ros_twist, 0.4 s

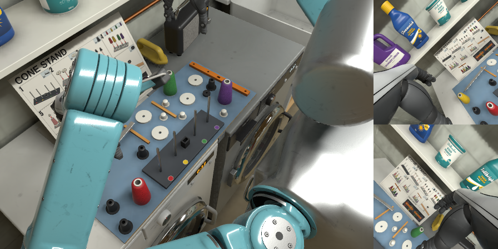R 474 -77 414, 0 0 -100, 99 11 0, 83, tips 15 -2 125, 21 95 126, 4 96 125. L 383 294 429, 0 0 -100, -100 0 0, 96, tips 15 12 123, 21 -106 124, 4 -106 125. Base. Camera 64 435 859, 38 -47 -79, -78 -62 0

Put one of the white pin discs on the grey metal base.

right_twist: {linear: {x: 0.038, y: -0.051, z: -0.196}, angular: {x: 0.00, y: 0.00, z: 0.65}}
right_gripper: {position: 0.069}
right_thumb: {thumb_x: 0.000, thumb_y: 0.012, thumb_z: 0.002}
right_index: {index_x: 0.000, index_y: -0.008, index_z: 0.001}
right_middle: {middle_x: 0.000, middle_y: -0.002, middle_z: 0.000}
left_twist: {linear: {x: 0.000, y: 0.000, z: 0.000}, angular: {x: 0.00, y: 0.00, z: 0.00}}
left_gripper: {position: 0.096}
left_thumb: {thumb_x: 0.000, thumb_y: 0.000, thumb_z: 0.000}
left_index: {index_x: 0.000, index_y: 0.000, index_z: 0.000}
left_middle: {middle_x: 0.000, middle_y: 0.000, middle_z: 0.000}
cmd_vel: {linear: {x: 0.000, y: 0.000}, angular: {z: 0.000}}
